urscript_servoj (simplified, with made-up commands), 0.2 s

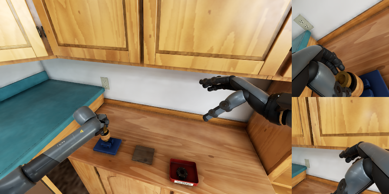R joints 31 58 -2 128 -108 56 -124, 478 -45 514, 19 75 -64, 92 9 38, 96, tips 17 -13 122, 29 106 123, 6 107 125, -18 107 121. L joints -2 53 -8 112 28 -68 44, 541 419 160, 0 -1 -100, -95 -33 0, 40, tips 17 -18 124, 26 -74 125, 6 -74 124, -13 -40 65. Torso joints 690. Base. Camera 134 28 723, 79 26 -55, 31 -95 0
right: servoj([0.5406, 1.0199, -0.0317, 2.2369, -1.8816, 0.9831, -2.1637])
right: rq_move(0)
right: set_thumb([0.017, -0.013, 0.122])
right: set_index([0.029, 0.106, 0.123])
right: set_middle([0.006, 0.107, 0.125])
right: set_ring([-0.018, 0.107, 0.121])
left: servoj([-0.0267, 0.9218, -0.1321, 1.9486, 0.4865, -1.1826, 0.7698])
left: rq_move(150)
left: set_thumb([0.017, -0.018, 0.124])
left: set_index([0.026, -0.074, 0.125])
left: set_middle([0.006, -0.074, 0.124])
left: set_ring([-0.013, -0.040, 0.065])
set_torso([0.690])
set_base([0.000, 0.000, 0.0000])

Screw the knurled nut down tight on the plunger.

left: servoj([0.0910, 0.7788, -0.2099, 1.8935, 0.1926, -1.5036, 1.1950])
left: rq_move(156)
left: set_thumb([0.017, -0.021, 0.124])
left: set_index([0.025, -0.071, 0.125])
left: set_middle([0.006, -0.072, 0.124])
left: set_ring([-0.013, -0.040, 0.066])
set_base([0.000, 0.000, -0.0002])
